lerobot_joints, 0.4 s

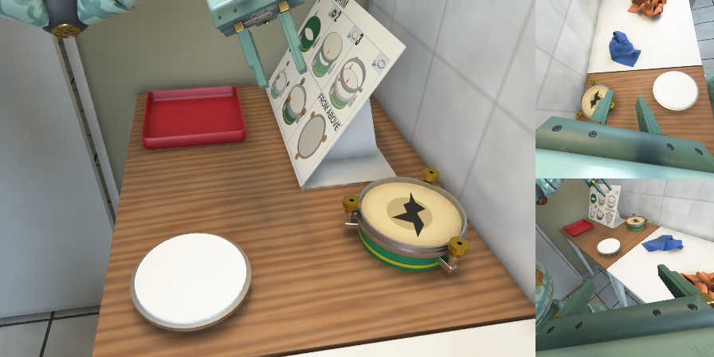R joints -3 49 7 136 -110 74 -63, 361 -187 276, 35 81 -47, 94 -34 11, 110. L joints 35 52 -3 92 -130 104 -107, 525 385 284, 44 -52 -74, -90 -20 -39, 40. Torso joints 389. Base. Camera 602 -106 504, -15 77 -62, 98 19 0
{"right_j1.pos": -3.1, "right_j2.pos": 48.6, "right_j3.pos": 6.6, "right_j4.pos": 135.8, "right_j5.pos": -110.0, "right_j6.pos": 74.3, "right_j7.pos": -62.7, "right_grip.pos": 100, "left_j1.pos": 34.5, "left_j2.pos": 52.0, "left_j3.pos": -3.1, "left_j4.pos": 91.8, "left_j5.pos": -129.8, "left_j6.pos": 104.4, "left_j7.pos": -107.3, "left_grip.pos": 36, "t1.pos": 389.1, "forward.pos": 0.0, "left.pos": 0.0, "turn_left.pos": 0.0}

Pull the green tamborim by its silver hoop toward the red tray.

{"right_j1.pos": -3.2, "right_j2.pos": 48.6, "right_j3.pos": 6.6, "right_j4.pos": 135.7, "right_j5.pos": -109.9, "right_j6.pos": 74.3, "right_j7.pos": -62.8, "right_grip.pos": 100, "left_j1.pos": 49.2, "left_j2.pos": 47.6, "left_j3.pos": -19.9, "left_j4.pos": 73.1, "left_j5.pos": -138.9, "left_j6.pos": 100.0, "left_j7.pos": -113.1, "left_grip.pos": 36, "t1.pos": 389.3, "forward.pos": 0.1, "left.pos": -0.1, "turn_left.pos": 0.0}
